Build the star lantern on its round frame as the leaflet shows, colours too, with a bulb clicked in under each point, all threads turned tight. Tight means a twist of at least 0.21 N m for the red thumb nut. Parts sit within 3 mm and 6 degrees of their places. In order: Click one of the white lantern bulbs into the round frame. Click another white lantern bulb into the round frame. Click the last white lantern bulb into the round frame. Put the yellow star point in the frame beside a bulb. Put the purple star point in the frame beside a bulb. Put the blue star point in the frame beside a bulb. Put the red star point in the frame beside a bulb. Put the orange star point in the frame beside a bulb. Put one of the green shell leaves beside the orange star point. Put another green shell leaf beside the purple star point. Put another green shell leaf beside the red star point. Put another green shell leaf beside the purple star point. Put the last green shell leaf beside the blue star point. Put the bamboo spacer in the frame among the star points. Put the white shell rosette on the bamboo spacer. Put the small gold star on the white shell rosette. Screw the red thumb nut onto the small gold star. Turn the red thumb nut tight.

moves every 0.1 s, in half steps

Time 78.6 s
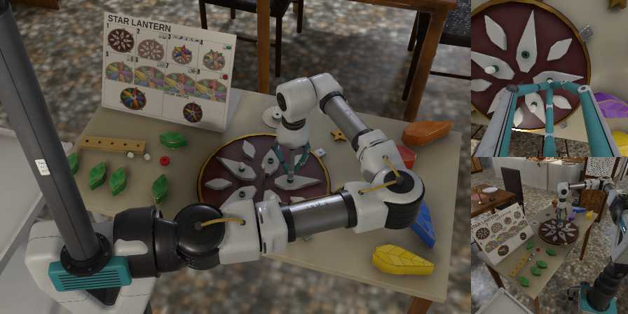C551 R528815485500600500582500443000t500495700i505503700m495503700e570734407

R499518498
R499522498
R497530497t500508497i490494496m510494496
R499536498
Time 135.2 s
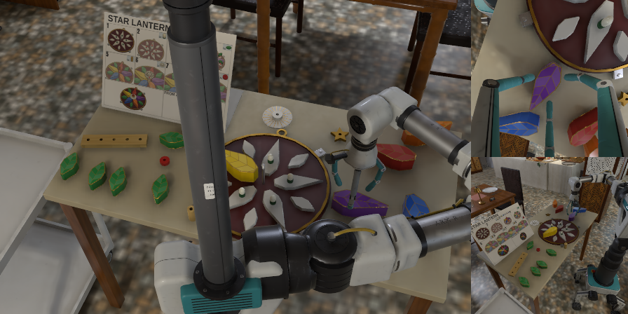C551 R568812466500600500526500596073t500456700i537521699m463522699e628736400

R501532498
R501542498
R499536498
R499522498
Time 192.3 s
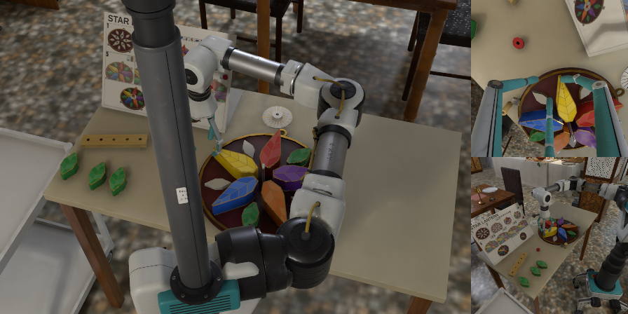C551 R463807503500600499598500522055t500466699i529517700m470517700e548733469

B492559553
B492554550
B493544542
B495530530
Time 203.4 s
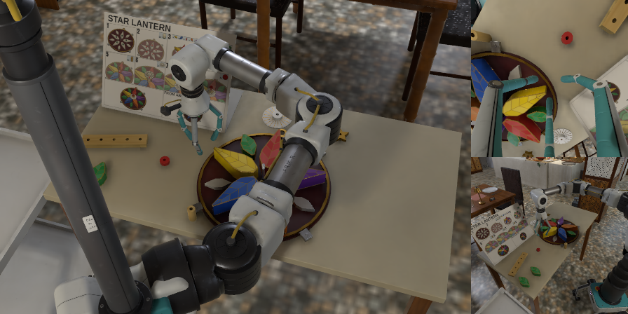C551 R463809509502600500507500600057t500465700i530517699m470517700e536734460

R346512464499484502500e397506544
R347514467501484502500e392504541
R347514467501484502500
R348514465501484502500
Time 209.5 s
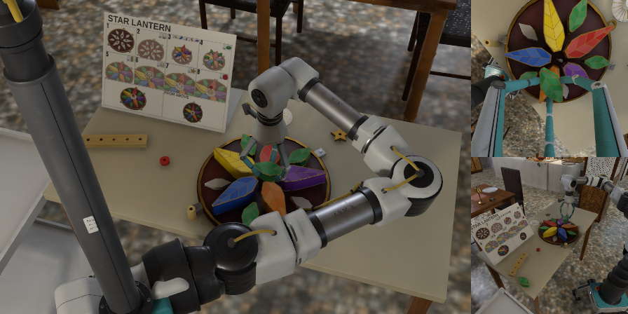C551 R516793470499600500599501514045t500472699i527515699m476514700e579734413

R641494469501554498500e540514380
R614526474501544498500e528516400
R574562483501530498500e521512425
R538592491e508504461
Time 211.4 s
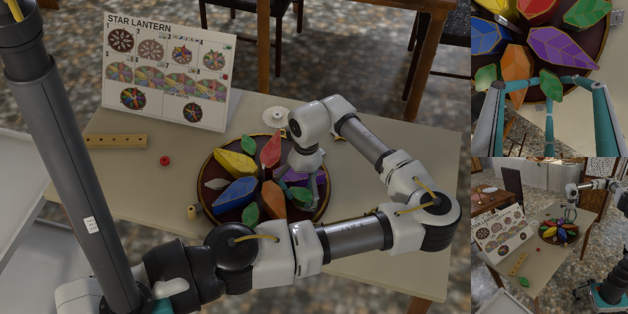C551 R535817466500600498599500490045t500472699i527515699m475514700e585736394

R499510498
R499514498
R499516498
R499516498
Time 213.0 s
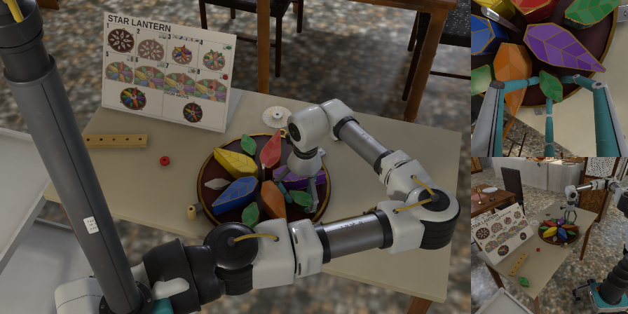C551 R535821466501600497599499490049t500470699i528516699m473515700e585736396

Ri501501500
Rt500497500
R497480497i499500500m499500500
R498450499t500497500
R498416501t500497500i501500500m498501500
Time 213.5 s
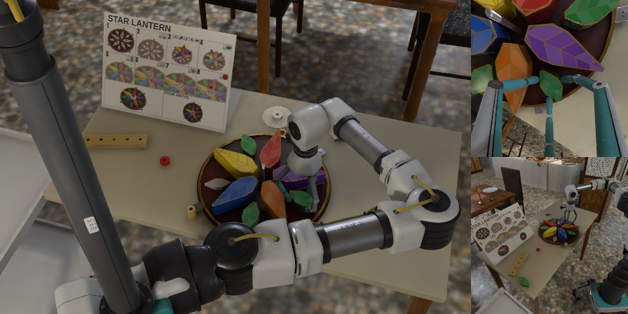C551 R535819466500600497599499490054t500467699i529517699m472516700e585736395

R498394499m498502500
R483390501500494500500e498506512
R458398506500486500500
R420424516500474500500
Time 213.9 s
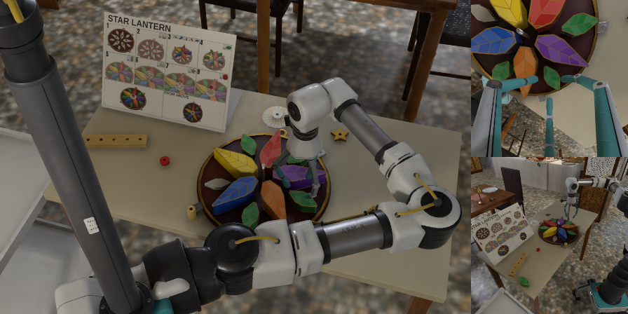C551 R533802467500600497600500492057t500465699i530517699m470518700e584736397

R384460524500464500500
R358492528500456500500
R345512531499450502500
R340518531499448502500
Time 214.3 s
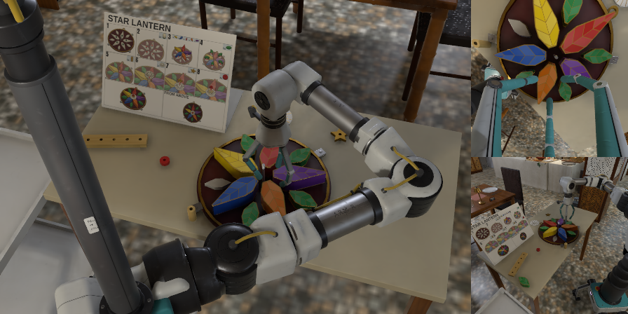C551 R512798472501600497599499515057t500465699i530517699m470518700e578734415

R340518531501448502500
R340516531501450502500
R340516531501450502500e406494618
R340516531501450502500e395496614
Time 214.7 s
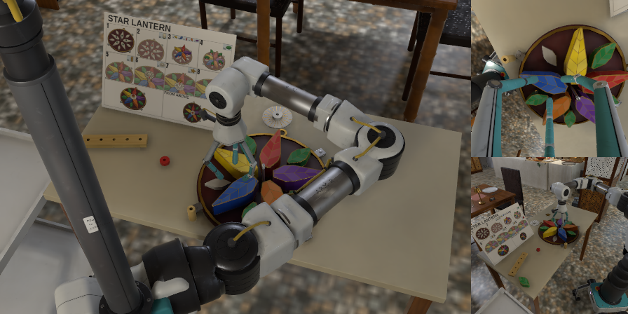C551 R486801478501600497590500543057t500465699i530517699m470518700e563733438

R340518531501448502500e384496607
R342518532501448502500e376500599
R342516534501450502500
R340518531501450502500
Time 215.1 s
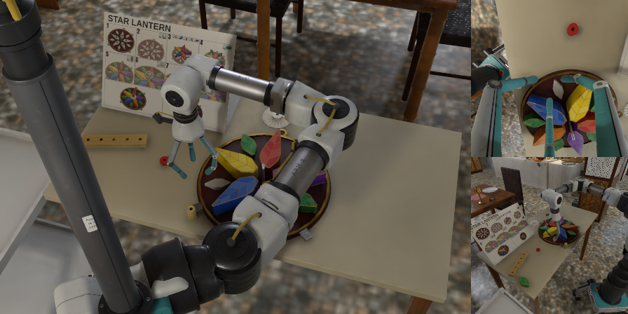C551 R460805484501600498574501567057t500465699i530517699m470518700e543732456

R341518529501450502500
R340516531503448503500
R340516531503448503500
R342516532503448503500
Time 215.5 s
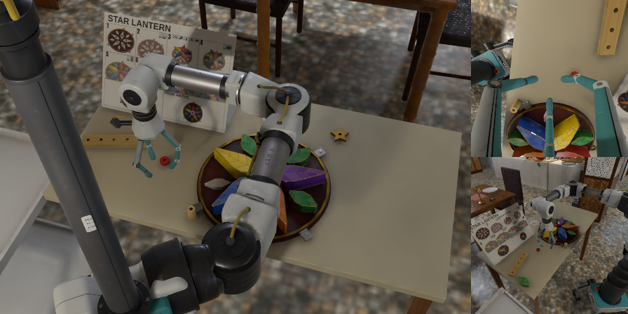C551 R434808490501600498551501586057t500465699i530517699m470518700e519734467

R342518532501450502500
R342516532502450501500e344506520
R343516530502450501500
R340516531504448501500
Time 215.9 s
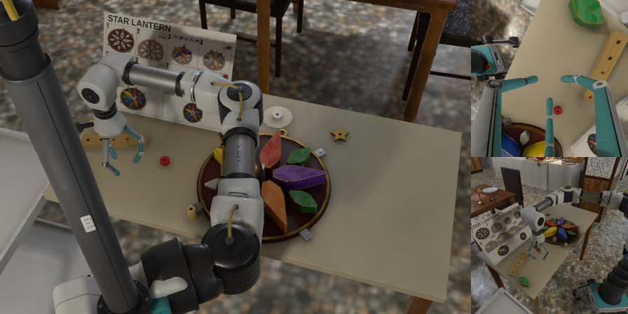C551 R411811495501600498528502596057t500465699i530517699m470518700e492735471

R342516532503448503500
R345518531503450503500
R353516529503452503500
R374514525504460501500
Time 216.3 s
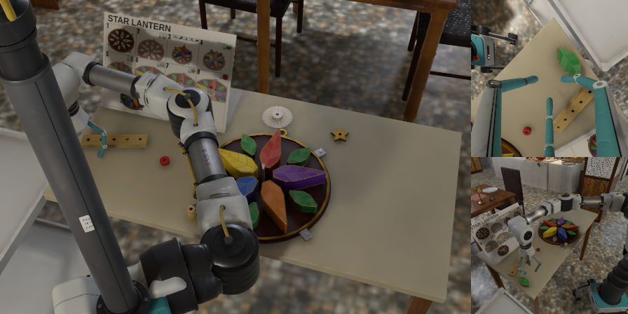C551 R385814501501600499499501600057t500465699i530517699m470518700e464737468

R405510517504470501500
R441504509504480501500
R472500504
hold
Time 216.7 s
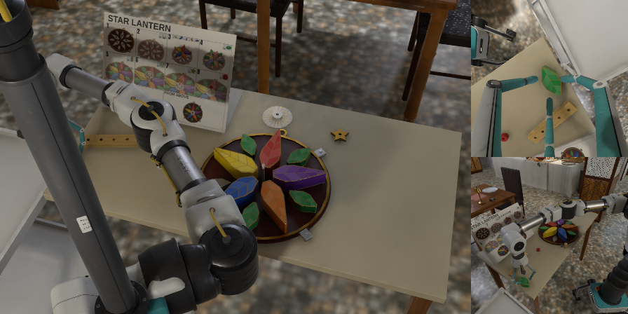C551 R370816504500600500482501598057t500465699i530517699m470518700e448738461

hold
R501498498
hold
hold
hold
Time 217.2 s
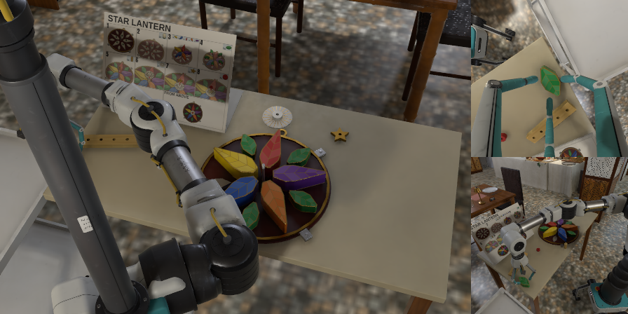C551 R369816504500600500481500598057t500465699i530517699m470518700e448738462

R499516498
R499532498
R499542498
R501536498
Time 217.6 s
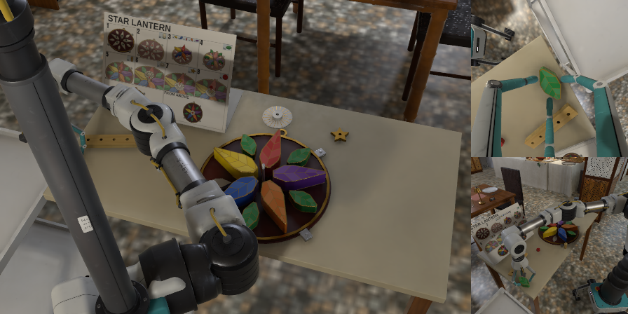C551 R369820505500600500481500598057t500465699i530517699m470518700e448740461

R501522498
R499510498500500500500
hold
Rt500502500i498499500m503498499
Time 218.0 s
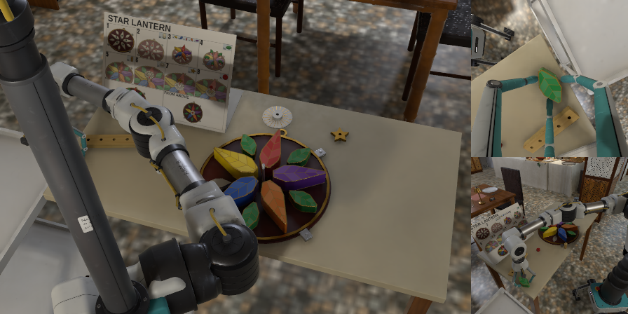C551 R369823505500600500481500598057t500465699i530517699m470518700e447742461

Rt500504500i496498500m505497499
Rm505497500
Rt500504500i496498500m504498500
Rt500504500i496497500m504497500
Rt500499501i500499500m500499500
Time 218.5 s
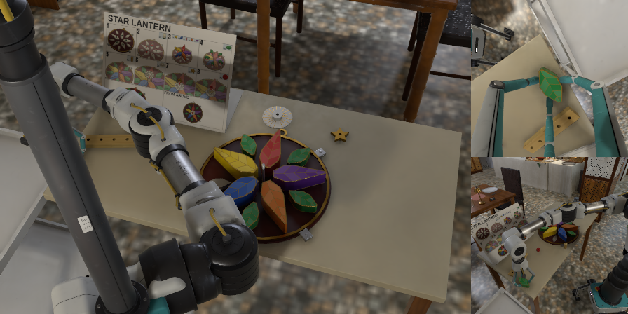C551 R369823505500600500481500598048t500469700i527515700m475514700e447742461

Rt500502500i495497499m505497499
Rt500503499
Rt500505499i493497499m506498499
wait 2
R510476495500512500500
R523456492500528500500i494496498
R551454490500560500500
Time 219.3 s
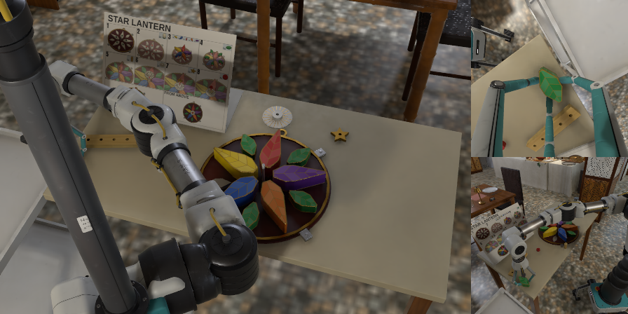C551 R370821504500600500486500599045t500471699i526515700m476514700e449741462

R577468486500590500500
R598486481500612500500
R606492480500622500500
R608492480498624499500
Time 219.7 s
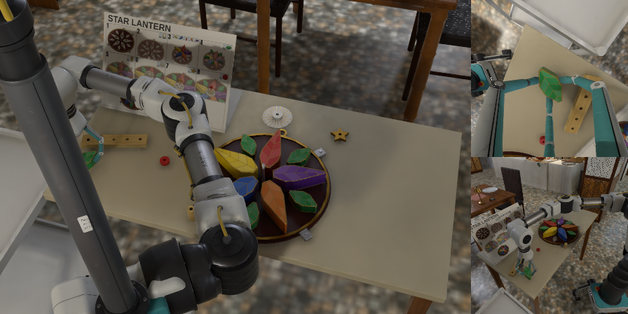C551 R382817503500600501533500595045t500470699i526515699m476514700e467738469

R606492480498626499500
R606492482498626499500m506499499
R604494479498626499500
R604492479498626499500
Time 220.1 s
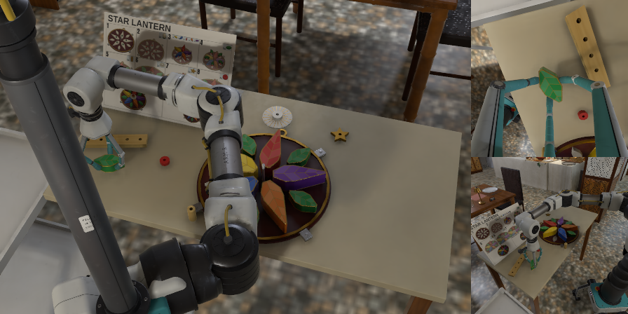C551 R402816499500600500591500542045t500470699i526515699m476514700e487738471

R604494479498624499500
R606492482499624498500
R606494482499624498500e604492487
R606492482501626498500
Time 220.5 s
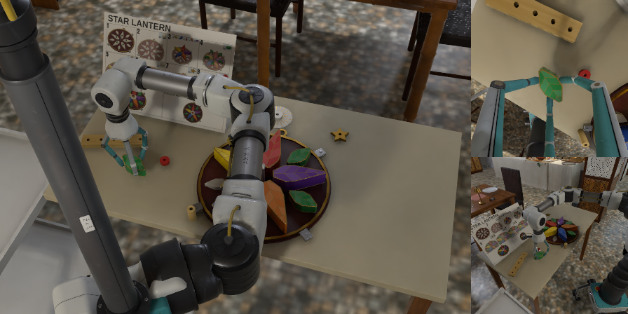C551 R419816496500600500596500473045t500471699i526515699m476514700e505737470

R604492481500626500500
R604492479500626500500
R604494479498626499500
R604494479499624498500
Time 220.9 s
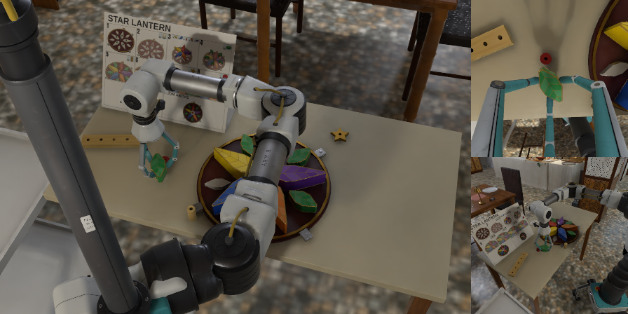C551 R437815493499600500555501417045t500471699i526515699m476514700e522736466

R604494481499624498500
R604492481499624498500e592494457
R606492482500626500500e597494450
R606492480500626500500e591494446
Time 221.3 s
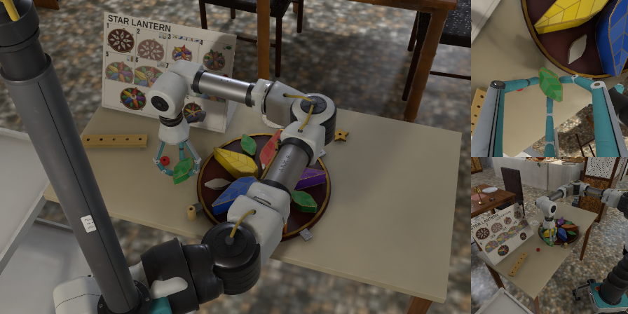C551 R452814491500600500497500400045t500471699i526515699m476514700e537736459

R604494481500624500500e591498442
R599492482498620499500
R591496483498610499500
R569506485499582498500
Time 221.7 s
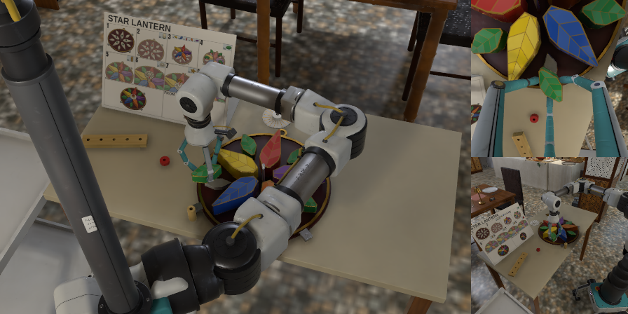C551 R471813488500600500427500431045t500471699i526515699m476514700e552735449

R543520490501552498500
R519520493501526498500
hold
hold
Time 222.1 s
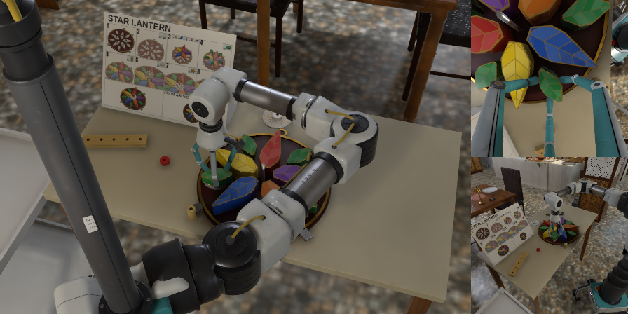C551 R477816487500600500413500450045t500471699i526515699m476514700e555736446

hold
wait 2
Ri493497499m505498499
hold
hold
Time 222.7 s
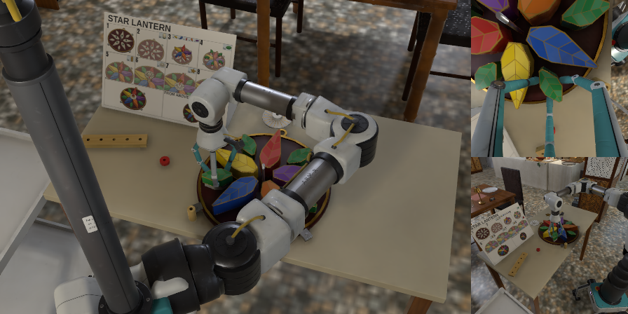C551 R477817487500600500413500450045t500471699i526515700m476514700e555736446

R499504498502502501500
R501510496503502503500
R501514496503502503500
R501516496
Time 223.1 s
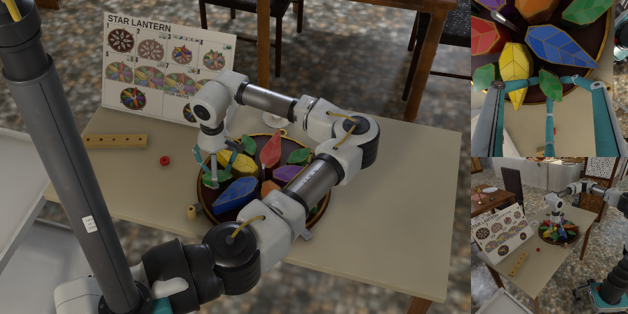C551 R477818487499600501413500451045t500471699i526515700m476514700e556737445

R499518498
R499518498
R499512498
hold
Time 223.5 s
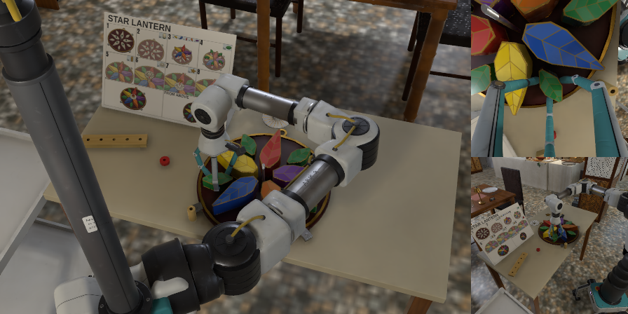C551 R477821487499600501413500451045t500471699i526515700m476514700e556738445

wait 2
Rt500501499i497498499m503499499
Rt500501500i500500501m500500501
Rt500499500i501501500m499501500
Rt500498500i501501500m499501500
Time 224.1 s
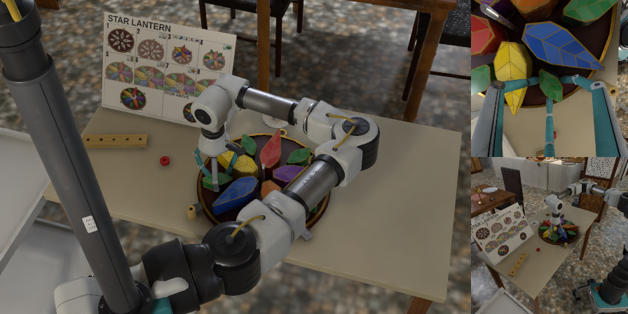C551 R477821487499600501413500451048t500470699i527516700m475515700e556738445

Rt500497500i502501499m498501499
Rt500497500i502501500m497502500
hold
Rt500497500
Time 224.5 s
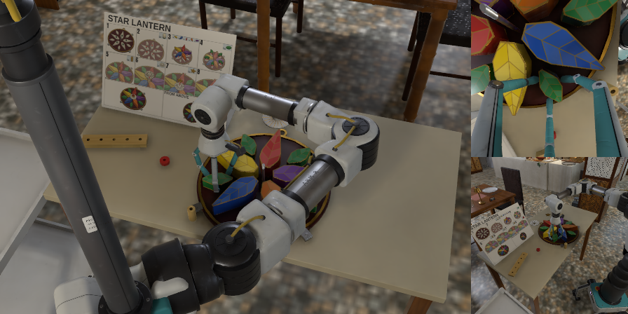C551 R477821487499600501413500451053t500468699i529517700m472517700e556738445

R499484498
R499458498
R489436486500496500500t500505501i495496500m505496500
R476428461500488500500t500511501i490494500m510494500
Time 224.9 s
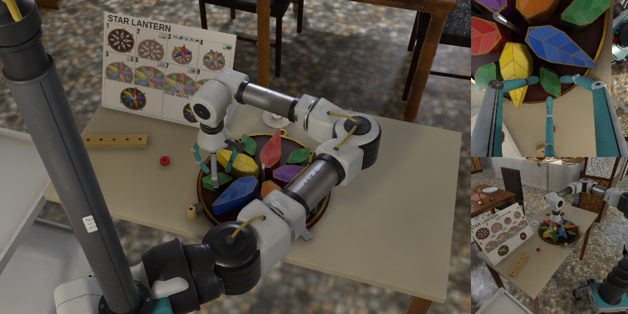C551 R477815486499600501413500450047t500469700i527515700m475515700e557737445

R458446431498480499500t500512500i489494499e494482507
R441472405499472498500t500506500i495497500
R433494390499468498500t500504499i495497499m505497499
R431506389499468498500t500511497i487492496m514492495
